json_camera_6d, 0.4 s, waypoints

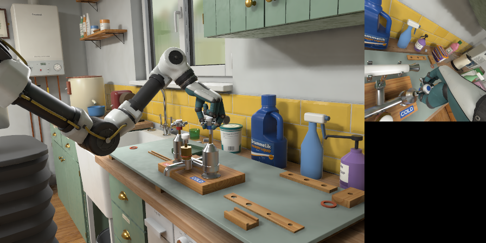R 86 10 956, 5 98 18, 97 -1 -23, 14, tips 15 30 124, 23 59 125, 6 59 125, -10 40 60, -21 40 54. Base. Camera 416, -4 -98 -18
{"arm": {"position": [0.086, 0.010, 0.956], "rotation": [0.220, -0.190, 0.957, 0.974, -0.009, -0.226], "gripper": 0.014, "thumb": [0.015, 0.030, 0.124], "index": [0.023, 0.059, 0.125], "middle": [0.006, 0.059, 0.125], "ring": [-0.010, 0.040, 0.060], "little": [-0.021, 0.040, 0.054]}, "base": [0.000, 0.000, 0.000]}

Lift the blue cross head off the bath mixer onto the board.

{"arm": {"position": [0.123, 0.027, 0.939], "rotation": [0.092, -0.181, 0.979, 0.995, -0.030, -0.099], "gripper": 0.000, "thumb": [0.017, 0.053, 0.117], "index": [0.022, 0.049, 0.121], "middle": [0.006, 0.050, 0.121], "ring": [-0.010, 0.042, 0.056], "little": [-0.021, 0.041, 0.052]}, "base": [0.000, 0.000, 0.000]}
